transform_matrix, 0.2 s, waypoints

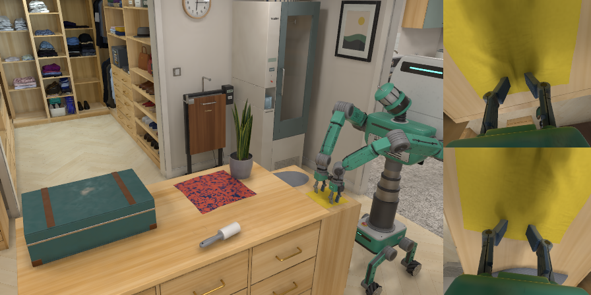R 528 -122 344, 0 0 -100, 100 -9 0, 37. L 542 16 344, 0 0 -100, -100 9 0, 30. Base. Camera 1990 1222 1465, -45 -80 -40, -87 49 0
right matrix: 0.091 0.996 0.001 0.528 0.996 -0.091 0.004 -0.122 0.005 0.001 -1.000 0.344; gripper: 0.037
left matrix: -0.089 -0.996 0.003 0.542 -0.996 0.089 -0.002 0.016 0.002 -0.003 -1.000 0.344; gripper: 0.030
base: 0.000 0.000 0.000

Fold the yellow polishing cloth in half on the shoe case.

right matrix: 0.091 0.996 0.001 0.531 0.996 -0.091 0.005 -0.122 0.005 0.000 -1.000 0.341; gripper: 0.027
left matrix: -0.089 -0.996 0.002 0.545 -0.996 0.089 -0.002 0.016 0.001 -0.002 -1.000 0.340; gripper: 0.025
